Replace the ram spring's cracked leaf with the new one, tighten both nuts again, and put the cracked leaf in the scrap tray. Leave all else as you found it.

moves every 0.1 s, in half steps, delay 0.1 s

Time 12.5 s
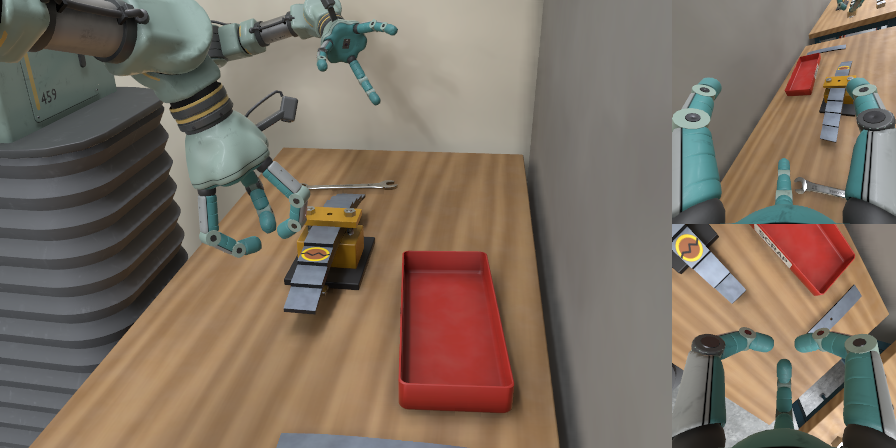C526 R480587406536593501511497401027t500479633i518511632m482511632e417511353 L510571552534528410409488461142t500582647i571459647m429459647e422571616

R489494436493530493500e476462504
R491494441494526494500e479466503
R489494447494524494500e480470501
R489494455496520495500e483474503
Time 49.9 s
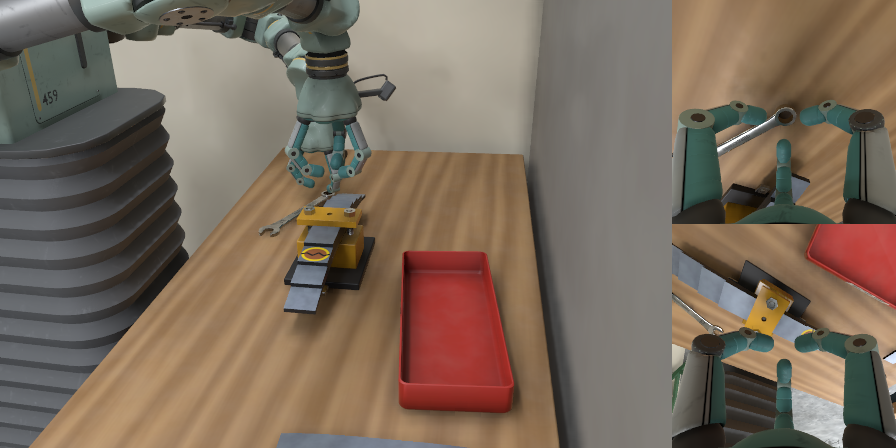C526 R496593473501600500480500402027t500479633i518511632m482511632e461515414 L489630549505600507559491581041t500528633i525485633m476486633e453554604

hold
hold
hold
L499516497
L501532496
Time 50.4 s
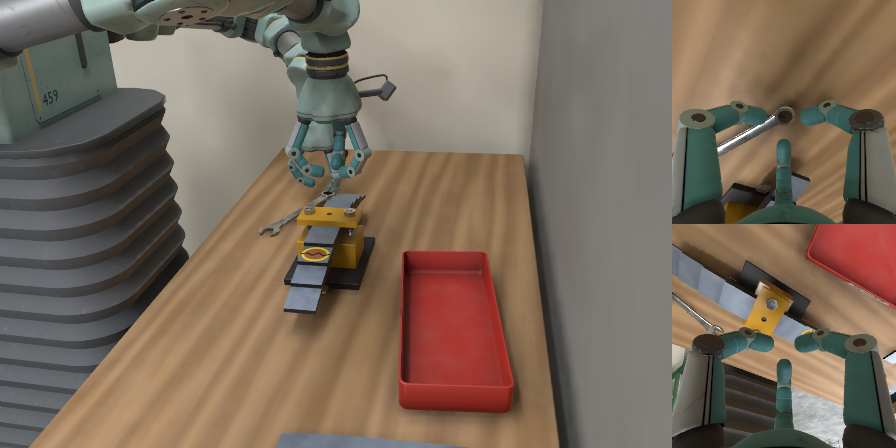C526 R496593473501600500480500402027t500479633i518511632m482511632e461515414 L490629549505600507559492580041t500528633i525485633m476486633e453554604

L501536496
L499524497
hold
hold
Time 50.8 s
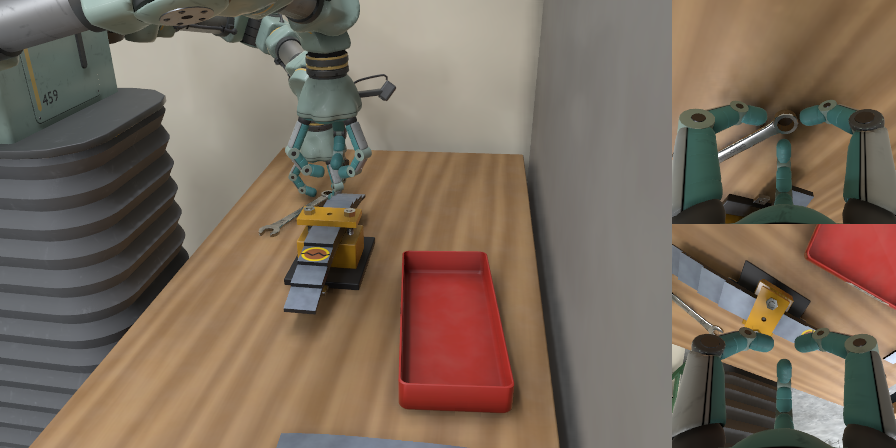C526 R496593473501600500480500402027t500479633i518511632m482511632e461515414 L490635548505600507559492580041t500528633i525485633m476486633e454556603

hold
hold
L498500499
L498504499
L498506499
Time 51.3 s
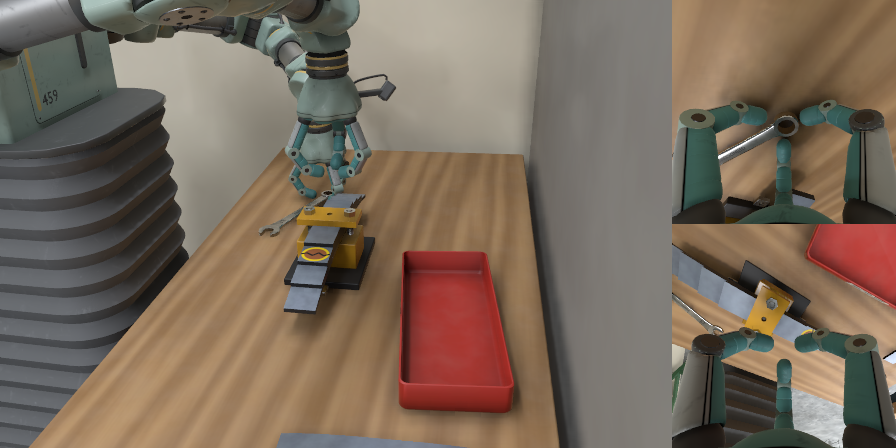C526 R496593473501600500480500402027t500479633i518511632m482511632e461515414 L490636549505600507559491580041t500528633i525485633m476486633e453557603

L497506498
L498496499
Li499500501
hold
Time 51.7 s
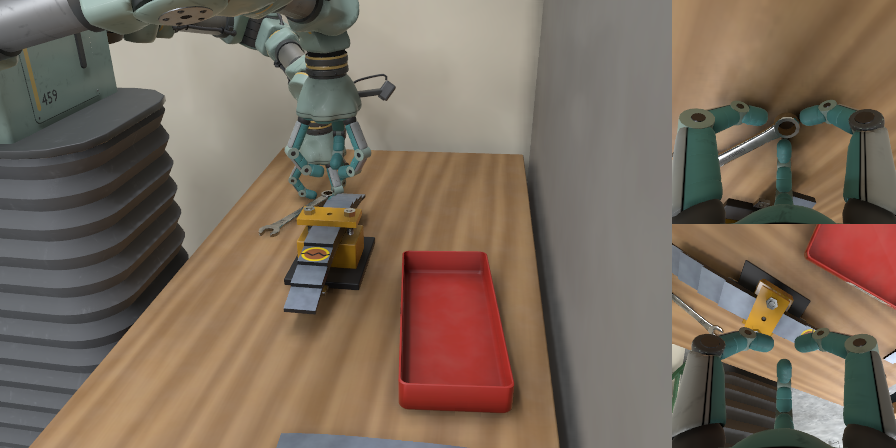C526 R496593473501600500480500402027t500479633i518511632m482511632e461515414 L490636548505600507559492580040t500528633i525486632m476486632e453557603

hold
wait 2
L497500498t500498500i499501500m502501500
L497504498t500497499i496502498m503502499
L497504498t500492496i489506494m510506495
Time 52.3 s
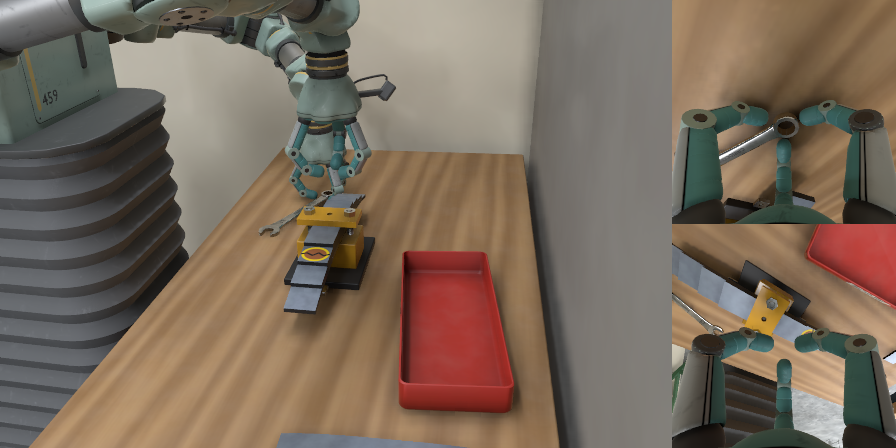C526 R496593473501600500480500402027t500479633i518511632m482511632e461515414 L490636548505600507559492580038t500527633i523486633m476486632e453557603

Lt500487493i483510490m517510490
Lt500486492i482511488m518511488
Lt500489494i486508491m514508491
Lt500487494i485509490m515509490
hold
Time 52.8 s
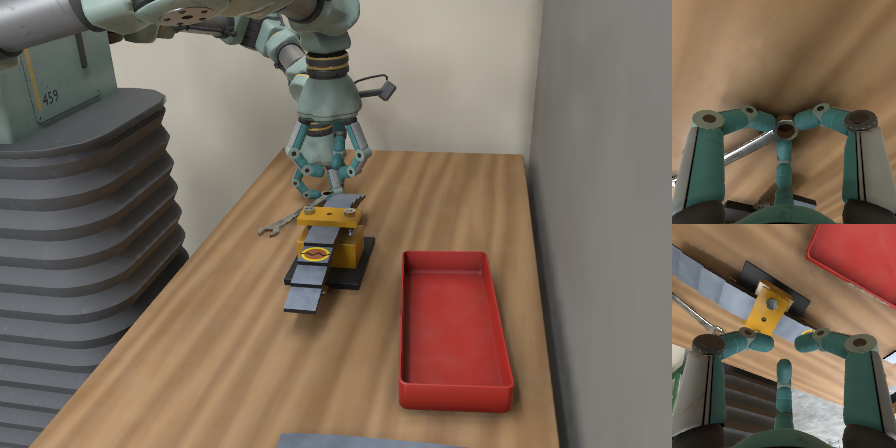C526 R496593473501600500480500402027t500479633i518511632m482511632e461515414 L490637548505600507559492580024t500521630i516490629m483490629e453557603

Lt500488493i484510489m516509489
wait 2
R494498498 L498488499
R491498499 L498478499
R488496497 L498462499
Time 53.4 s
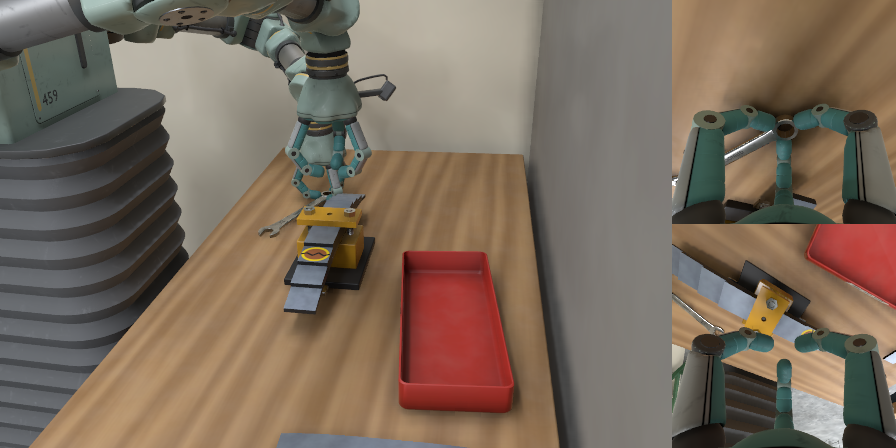C526 R496593473501600500480500402027t500479633i518511632m482511632e461515414 L490637548505600507559492580023t500520631i516490630m483490630e453557603

R483496496 L497448498
R482496495 L498432496501502498500
R481498497 L502420494
R482498498 L512410486500506500500
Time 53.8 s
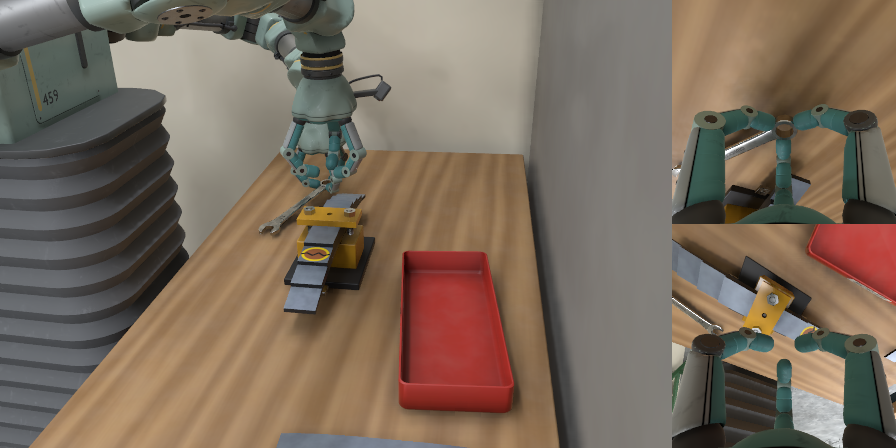C526 R494593472501600500480500402027t500479633i518511632m482511632e461515413 L490629548505600507559491580023t500520630i516490631m483490631e453554604

R482498498 L524404475499508502500
R482498498 L535402461499514502500
R481498497 L546402449499516502500
R483498496 L555414441502520501500t500489494i484511486m516510487
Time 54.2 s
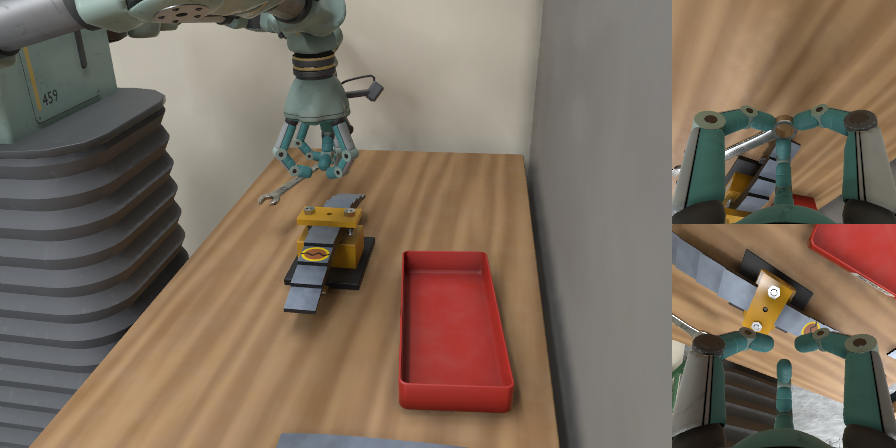C526 R491593472501600500480500402027t500479633i518511632m482511632e460514411 L494613545506600507563491577023t500520630i516490631m483490631e457547602

R482498495 L563430433502522501500
R482498498 L571456424500524500500
R481496497 L578474417500528500500
R482496498 L583488413500530500500
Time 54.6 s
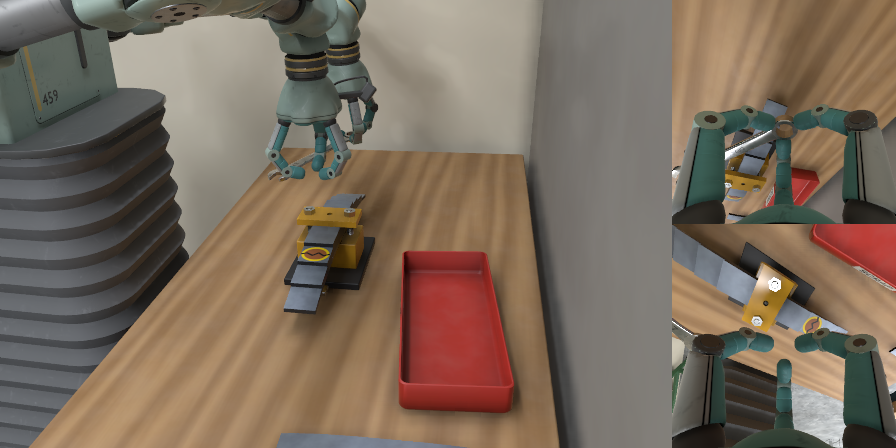C526 R488594472501600500480500402027t500479633i518511632m482511632e460514410 L505601534506600507572491568023t500520630i516490631m483490630e467541591

R485496497 L583492413500530500500
R487498498 L578496417498528499500
R489498498 L570498426498524499500
L559502438499520497500
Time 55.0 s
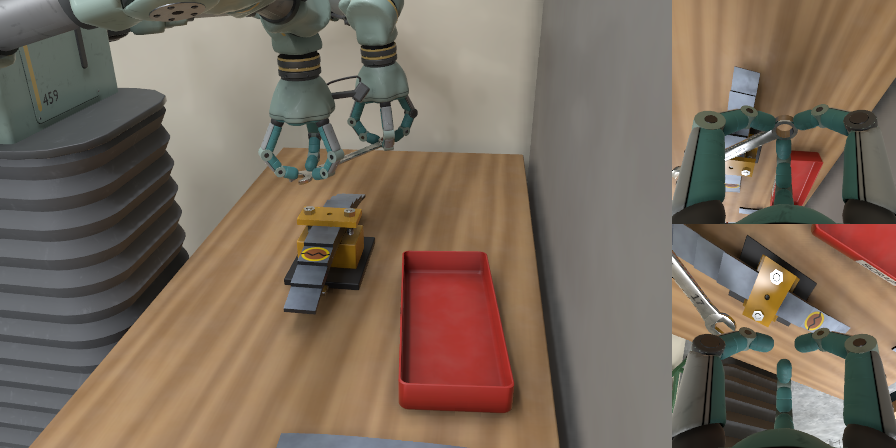C526 R486593472501600500480500402027t500479633i518511632m482511632e460514409 L520600519507600506584491554023t500520630i516490631m483490631e478540574

L548508448499518497500
L536514459498514499500
L525518469500510500500
L516516479500506500500
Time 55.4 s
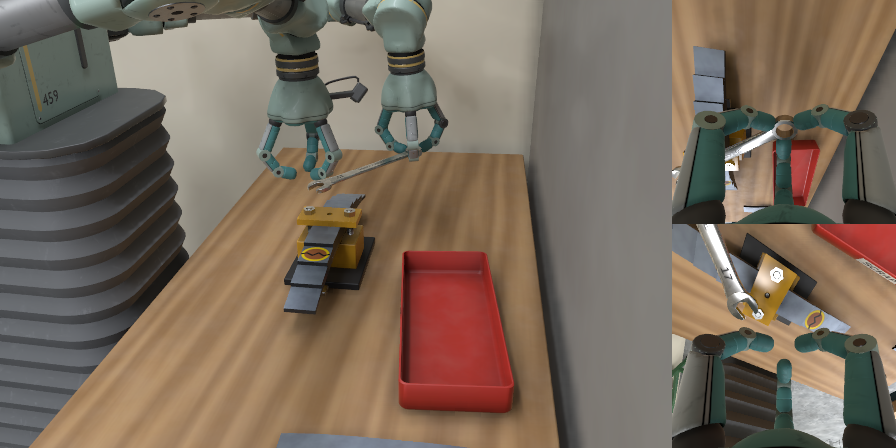C526 R486593472501600500480500402027t500479633i518511632m482511632e460513409 L530601509508600504589491544023t500520630i516490631m483490631e483540562

L509510487
hold
hold
hold
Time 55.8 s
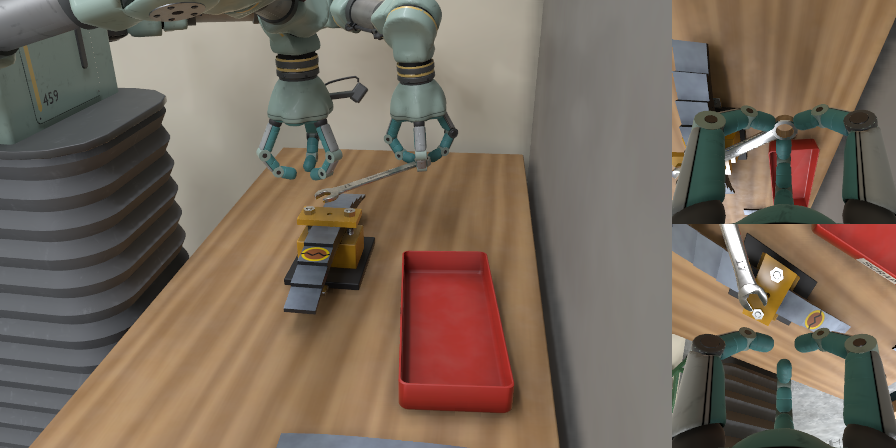C526 R486593472501600500480500402027t500479633i518511632m482511632e460513409 L533604506508600504591491541023t500520630i516490631m483490631e484542558

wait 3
Lt500490495i484511485m517509487
hold
hold
L495504497499504502500
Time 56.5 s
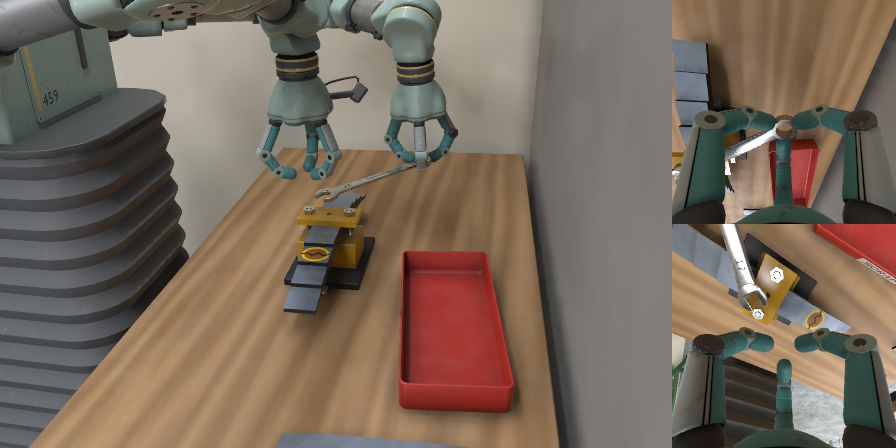C526 R486593472501600500480500402027t500479633i518511632m482511632e460513409 L533604506508600504590491542023t500520631i516490631m483490630e484542559

L495514497499506502500
L497524498499506502500
L497526498499504502500
L497522498
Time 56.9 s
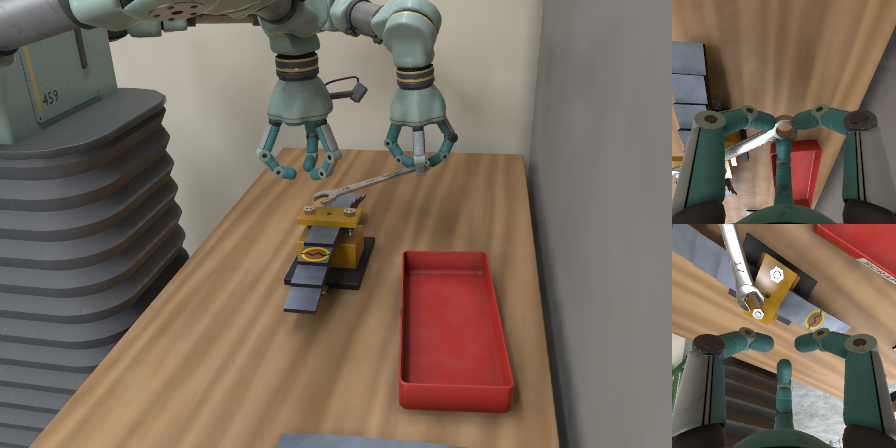C526 R486593472501600500480500402027t500479633i518511632m482511632e460513409 L533607506508600504592491539023t500520631i516490631m483490630e484543558

L496514499
L496506499
hold
hold
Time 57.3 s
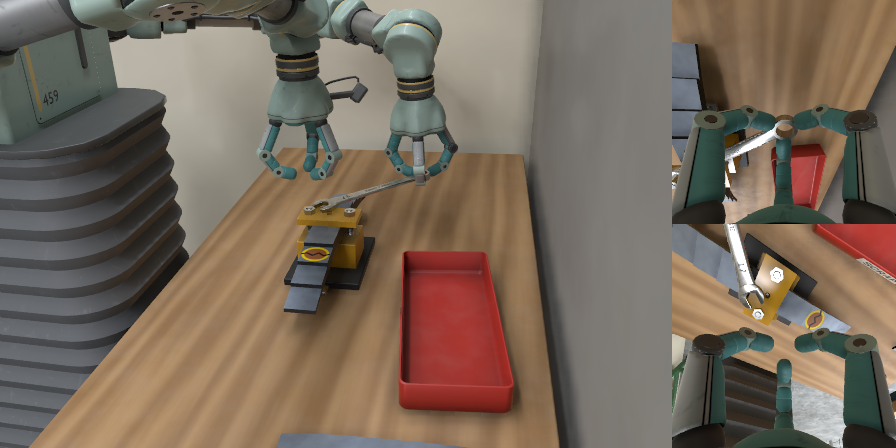C526 R486593472501600500480500402027t500479633i518511632m482511632e460513409 L533611506507600503592492539023t500520631i516490630m483490630e484546558

hold
L498496496500502500500
L497496493500506500500
L495496492
L494498491500504500500
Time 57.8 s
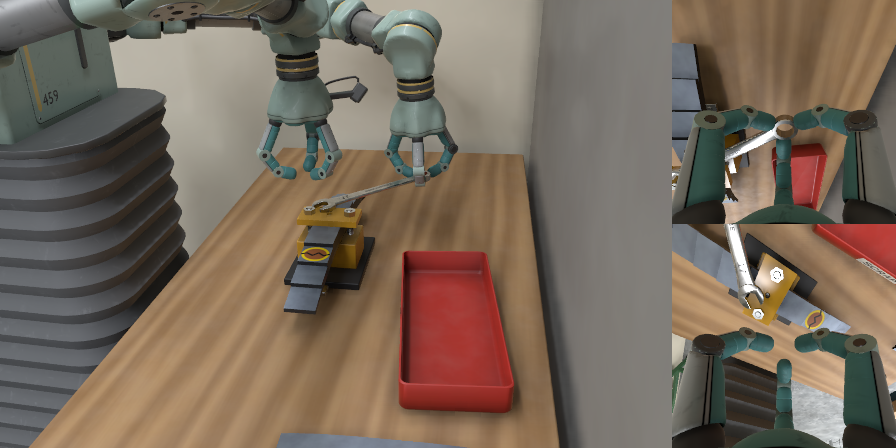C526 R486593472501600500480500402027t500479633i518511632m482511632e460513409 L533611505508600503593492537023t500520631i516490630m483490630e484546558

hold
hold
L495496497
L493496496
L492496495
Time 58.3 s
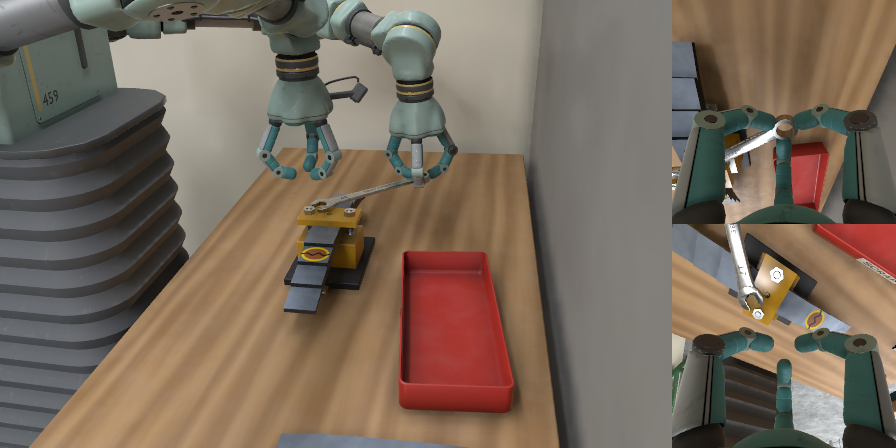C526 R486593472501600500480500402027t500479633i518511632m482511632e460513409 L533611505508600503593492536023t500520631i516490630m483490630e484546558

L492496495
L491496496500498500500
L492496502500496500500t500490495i483510484
L490496508500492500500
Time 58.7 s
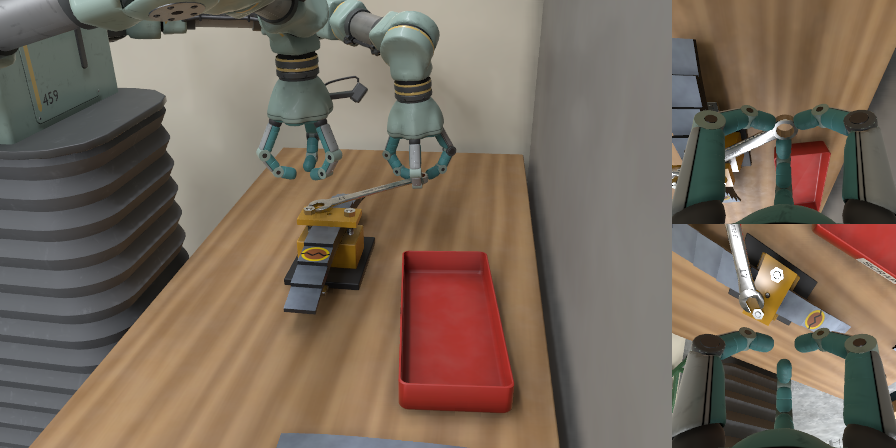C526 R486593472501600500480500402027t500479633i518511632m482511632e460513409 L532611504508600503593492536023t500520631i516490630m483490630e484546558

L491496511500492500500
L488496511500490500500
L489496510500492500500
L489496510500490500500
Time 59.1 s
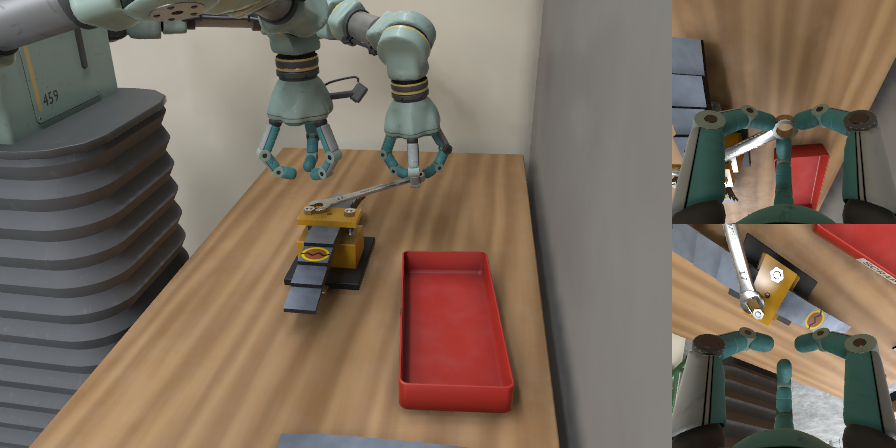C526 R486593472501600500480500402027t500479633i518511632m482511632e460513409 L530611506508600503591492540023t500520631i516490630m483490630e483546560

L489498510500492500500
L489498510500490500500
L487496508500490500500
L487496506500492500500
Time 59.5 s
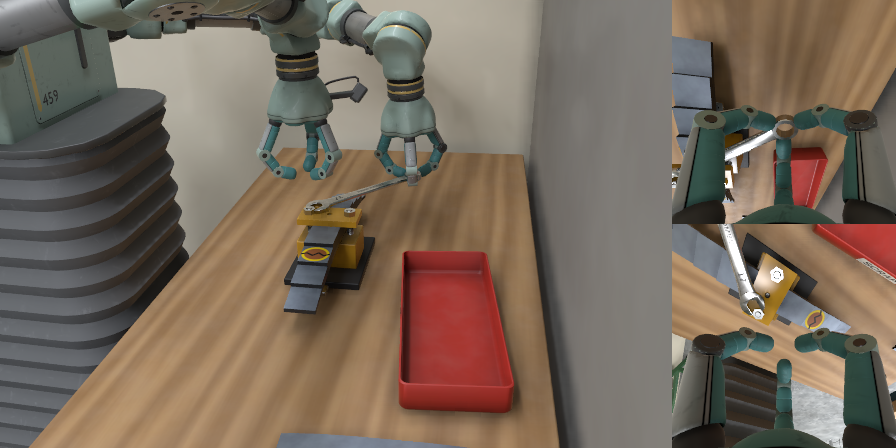C526 R486593472501600500480500402027t500479633i518511632m482511632e460513409 L529611508508600504589491545023t500520631i516490630m483490630e482546562

L484496502502494501500
L485498497
L486496493
L486496488
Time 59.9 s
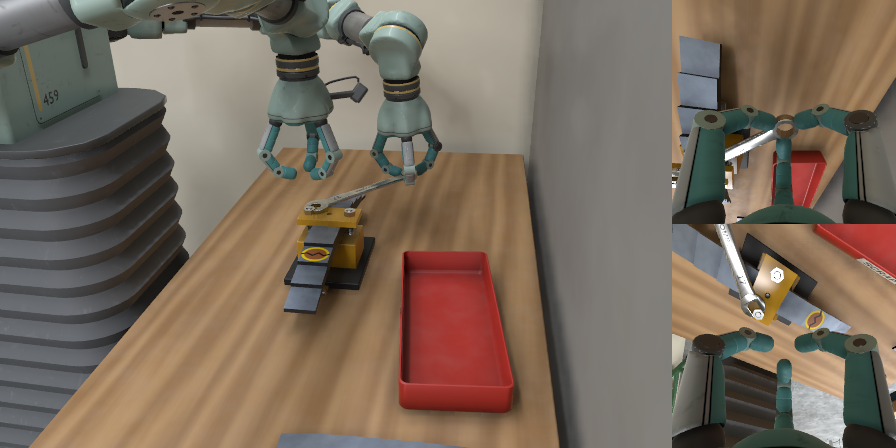C526 R486594472500600500480500402027t500479633i518511632m482511632e460513409 L527611509507600505587491549023t500521631i516491630m483490630e482546563

L485496486499500502500
L484496485
hold
hold
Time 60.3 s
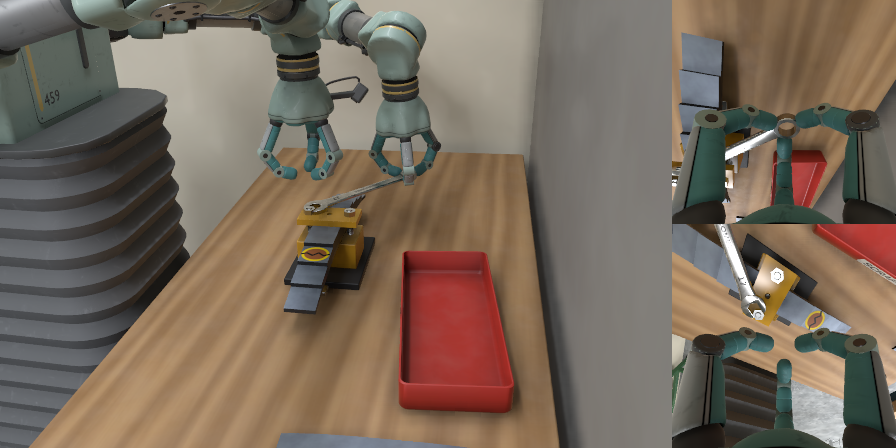C526 R486594472500600500480500402027t500479633i518511632m482511632e460513409 L527611508507600505586491550023t500523632i516492630m484492630e482546563

hold
L487496491500500500500t500486493i483507486m515507488
L483496496500496500500
L481496500499494502500
L478498500499494502500
